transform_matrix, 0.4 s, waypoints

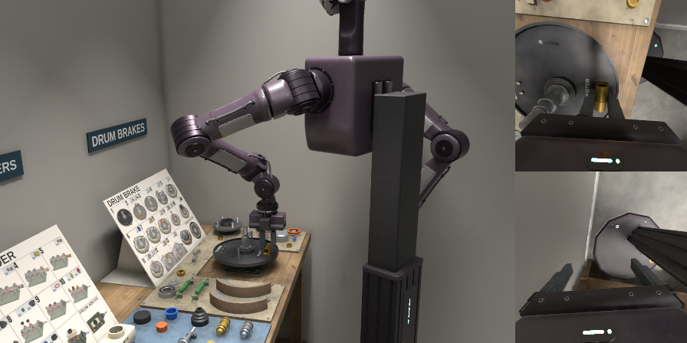R 26 -233 727, 0 -1 -100, -71 71 -1, 110. L 240 160 915, 0 0 -100, -88 -48 0, 22. Base. Camera -675 1167 1502, 67 -71 -24, -73 -68 -2
right matrix: -0.708 -0.706 0.000 0.026 -0.706 0.708 -0.010 -0.233 0.007 -0.007 -1.000 0.727; gripper: 0.110
left matrix: 0.479 -0.878 -0.002 0.240 -0.878 -0.479 -0.001 0.160 0.000 0.002 -1.000 0.915; gripper: 0.022
base: 0.000 0.000 0.000

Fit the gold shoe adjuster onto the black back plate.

right matrix: -0.708 -0.706 -0.001 0.026 -0.706 0.708 -0.009 -0.233 0.007 -0.006 -1.000 0.727
left matrix: 0.479 -0.878 -0.001 0.240 -0.878 -0.479 0.000 0.160 0.000 0.001 -1.000 0.914; gripper: 0.032
